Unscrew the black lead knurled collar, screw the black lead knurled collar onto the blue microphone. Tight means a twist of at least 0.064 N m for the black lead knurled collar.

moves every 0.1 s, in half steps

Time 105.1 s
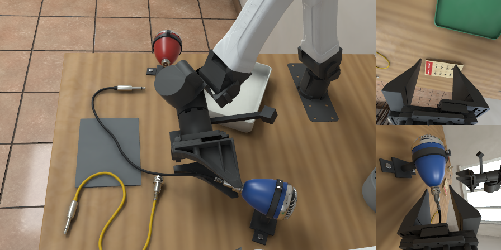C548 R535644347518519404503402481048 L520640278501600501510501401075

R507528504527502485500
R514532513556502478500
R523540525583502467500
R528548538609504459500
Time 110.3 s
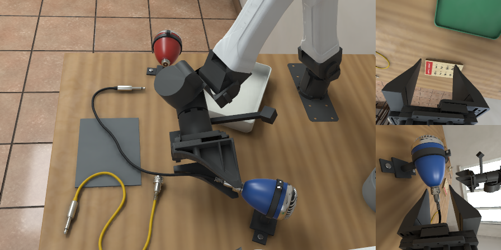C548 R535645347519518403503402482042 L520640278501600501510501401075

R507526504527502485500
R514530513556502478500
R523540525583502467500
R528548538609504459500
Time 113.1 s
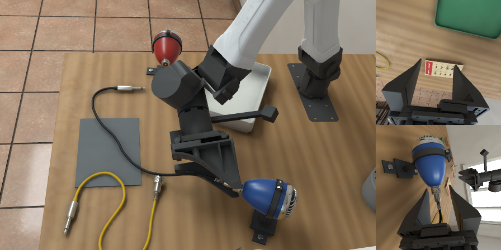C548 R535644347518521404502402479048 L520640278501600501510501401075

R505508505485498499500
hold
hold
R503502503499498496500
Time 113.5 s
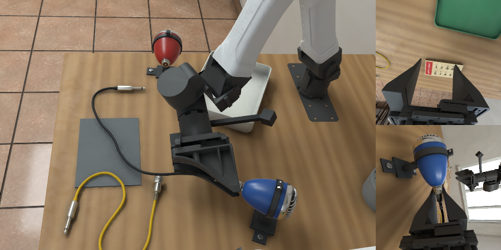C548 R535645347518517403502401484018 L520640278501600501510501401075

R505514503518498489500
R509526504543500481500
R518536514571500472490
R524544529596502464500
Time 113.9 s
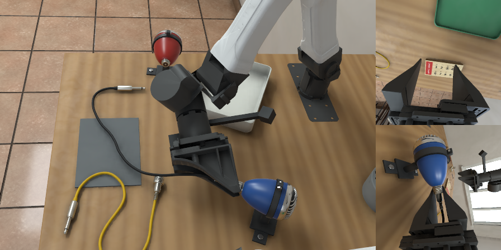C548 R536645347521521404500402479018 L520640278501600501510501401075

R531548544619504456500
R539548558638502451500
R544538571653500446500
R546526579659500442500
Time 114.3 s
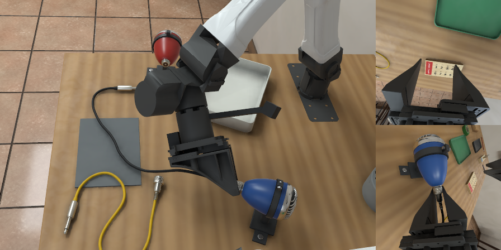C548 R536647347525556421486421440018 L520640278501600501510501401075

R542516572653500446500
R531506558639502453500
R517504535599502467500
R501502514557502482500
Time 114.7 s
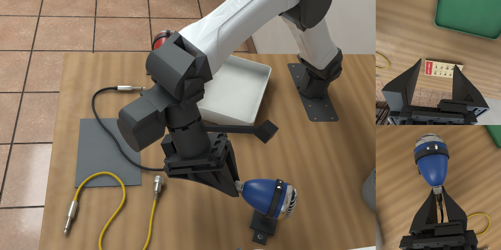C548 R536649348540586469475478406018 L520640278501600501510501401075

R498500507527502493500
hold
hold
R493498498497500503530
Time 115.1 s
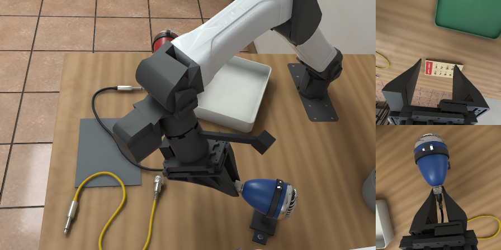C548 R536649349542588478473488404018 L520640278501600501510501401075

R476492477461496518500
R460484456418494537500
R458468448379490551500
R456440449353488563500
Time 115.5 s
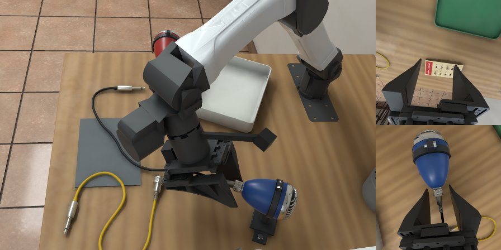C548 R536651348540586468474477406048 L520640278501600501510501401075

R455422451346488567500
R467416459351488566500
R483426473370486557500
R500442490394488545500
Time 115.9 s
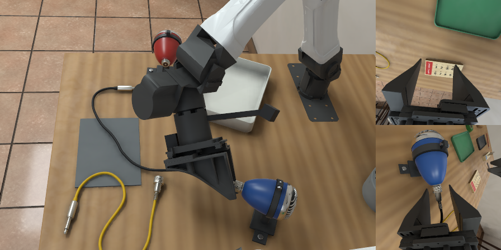C548 R534648346522556420487420441048 L520640278501600501510501401075

R506466501426492526500
R507486504458496512464
R503488503477498506500
hold
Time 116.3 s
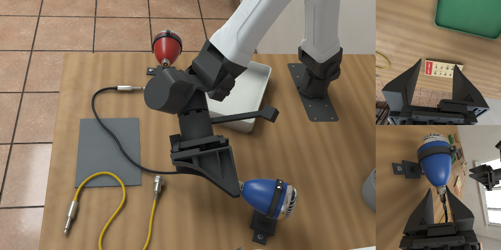C548 R535646347521534408495407465022 L520640278501600501510501401075

hold
R501508506503502497500
R507518513528502489500
R517528520561504479500
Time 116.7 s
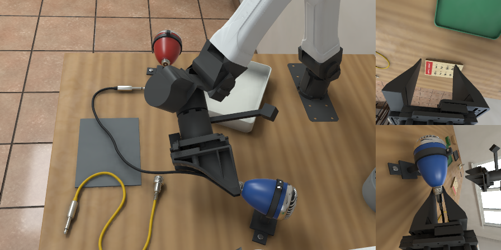C548 R535646347521533408495406466018 L520640278501600501510501401075

R529538536599502465490
R538542554629502454500
R542534568648502447500
R543522574654502441500
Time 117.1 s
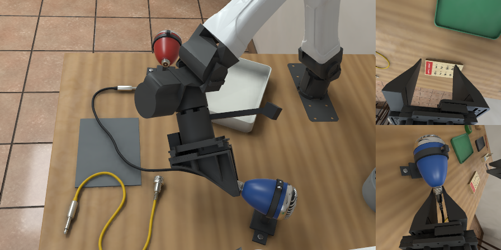C548 R536647347526563427483429432018 L520640278501600501510501401075

R538512569647502445500
R528502557631500455500
R515500535591500469500
R501502514552500485500
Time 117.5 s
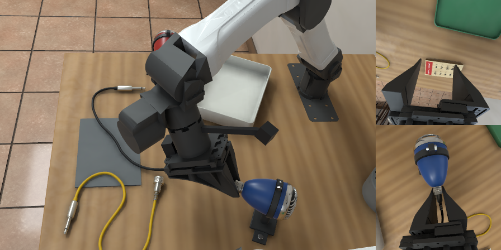C548 R536649348540587470474479406018 L520640278501600501510501401075

R498500507525500494500
R497498503
R497498503
hold
